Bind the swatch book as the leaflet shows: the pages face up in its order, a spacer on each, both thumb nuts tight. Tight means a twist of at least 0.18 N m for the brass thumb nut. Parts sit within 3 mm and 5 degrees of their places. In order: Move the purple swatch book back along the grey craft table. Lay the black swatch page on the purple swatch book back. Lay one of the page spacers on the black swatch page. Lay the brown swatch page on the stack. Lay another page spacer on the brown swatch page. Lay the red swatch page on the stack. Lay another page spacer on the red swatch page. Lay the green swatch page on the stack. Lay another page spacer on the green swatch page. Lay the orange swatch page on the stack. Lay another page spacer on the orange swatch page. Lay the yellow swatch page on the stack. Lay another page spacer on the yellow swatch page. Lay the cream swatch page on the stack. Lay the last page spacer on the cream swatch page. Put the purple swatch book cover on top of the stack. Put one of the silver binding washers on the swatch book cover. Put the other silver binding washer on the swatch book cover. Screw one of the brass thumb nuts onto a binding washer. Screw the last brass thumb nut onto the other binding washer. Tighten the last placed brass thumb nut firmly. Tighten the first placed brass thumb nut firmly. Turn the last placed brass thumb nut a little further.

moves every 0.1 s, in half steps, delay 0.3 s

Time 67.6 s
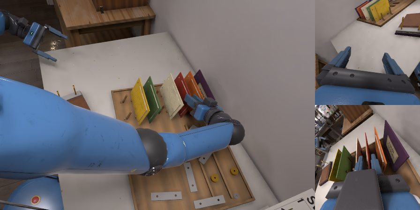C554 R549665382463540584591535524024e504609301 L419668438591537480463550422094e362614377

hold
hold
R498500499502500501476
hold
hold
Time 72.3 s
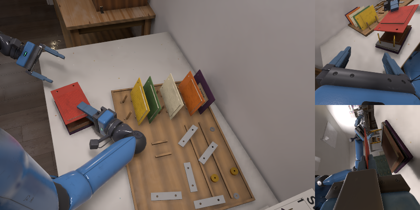C554 R451664365417501556501600499011e454627277 L422667409591537480463550422094e362626343

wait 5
R498504506
R496510511499500502500
R496510511
R497508508498502499500
R496506505
R497506503
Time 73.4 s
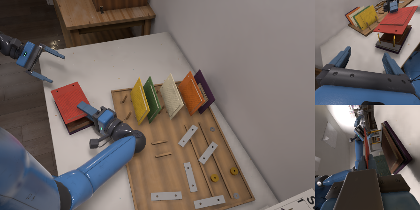C554 R450666367417501556500600499011e456627279 L422667409591537480463550422094e362626343

R497506503
R499506504
R499506502496500499500
R500506500
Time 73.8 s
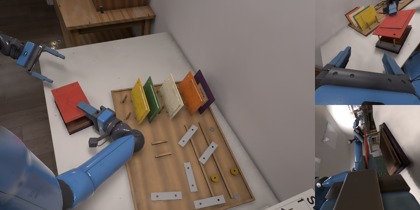C554 R450667368418501557500600498011e456627280 L422667409591537480463550422094e362626343

R500504500496500499500
R500504500497500497500
hold
hold
